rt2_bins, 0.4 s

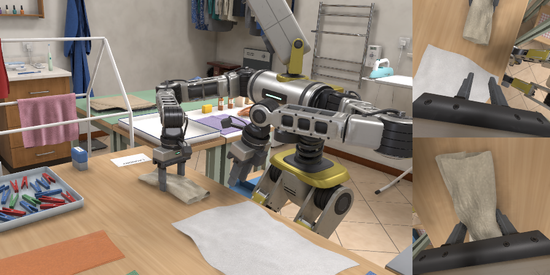R 453 -37 34, 0 0 -100, 96 26 0, 59. L 359 164 114, 9 -32 -94, -97 -26 0, 34. Base. Camera 941 926 549, -50 -80 -32, -85 52 4

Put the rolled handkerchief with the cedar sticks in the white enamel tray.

0 128 128 128 128 128 128 124 128 128 128 128 128 128 175 128 128 128
